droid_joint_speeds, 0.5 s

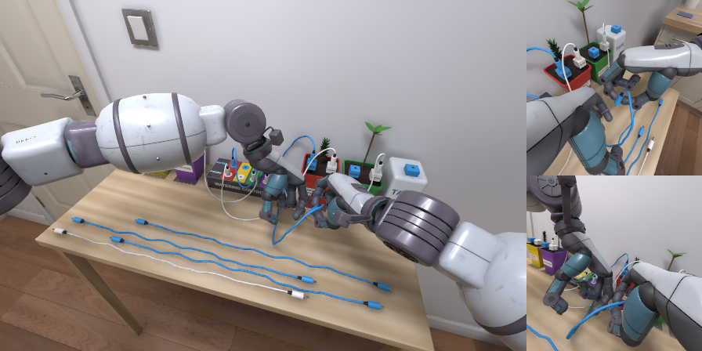R joints 116 54 -77 122 50 -54 74, 746 -58 138, 16 42 -89, 96 16 25, 0, tips 24 45 133, 28 72 135, 9 55 79. L joints 131 38 -92 95 111 -69 29, 714 7 121, -57 -15 -81, -71 59 39, 34, tips 21 -20 139, 23 -96 141, 9 -54 92. Torso joints 284. Base. Camera 334 -27 578, 74 18 -65, 25 -97 2

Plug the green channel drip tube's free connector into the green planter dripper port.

[0.32, -0.08, -0.10, -0.53, 0.97, 0.08, -1.73, 1.00, 0.000, 0.000, 0.000, 0.000, 0.000, 0.000, 0.000, 0.000, 0.000, 0.21, 0.16, -0.08, 0.54, -0.72, 0.26, 0.36, 0.71, 0.002, 0.000, 0.000, 0.000, 0.000, 0.000, 0.000, 0.000, 0.000, 0.000, 0.000, 0.000, 0.000]
